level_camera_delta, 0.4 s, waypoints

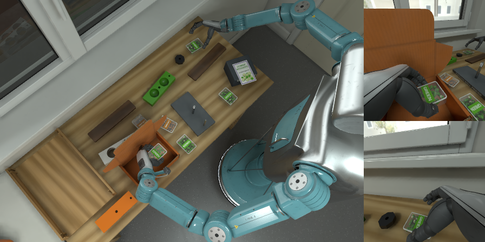R 132 1247 838, -56 72 -41, -59 0 80, 88, tips 15 -5 125, 21 98 126, 4 99 125. L -60 1212 255, 42 81 41, 69 0 -72, 50, tips 16 -10 124, 21 -75 125, 4 -76 125. Base. Camera 1319, 4 95 31, 100 -4 0

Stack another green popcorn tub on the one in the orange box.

R500500500499500501499t500501499i500501501m500500500 L501526500500500500485t500487499i500509498m500504499 B500500500
